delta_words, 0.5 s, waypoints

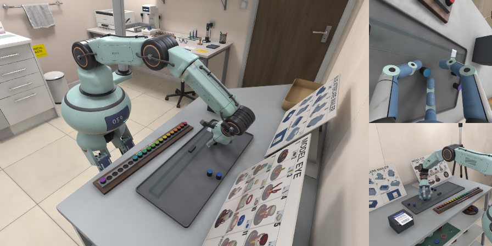R 149 571 685, -15 80 59, 74 -30 60, 42, tips 0 -29 147, 25 15 147, -25 15 147. Base. Camera 604, 1 58 81, 100 -2 0

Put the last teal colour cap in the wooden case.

R right 0 close 12t500511500i501501500m508495501 B500500500
